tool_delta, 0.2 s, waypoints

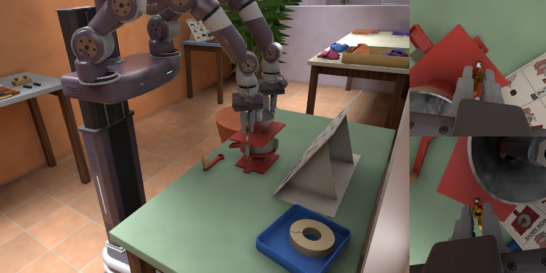R 128 439 939, 2 100 1, 100 -2 9, 15. L 231 442 1089, -1 100 -2, 100 1 10, 15. Base. Camera 622, -2 44 90, 100 4 0

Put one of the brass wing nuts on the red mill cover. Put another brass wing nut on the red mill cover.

R499500501500500501485 L500502500500500502485 B500500500
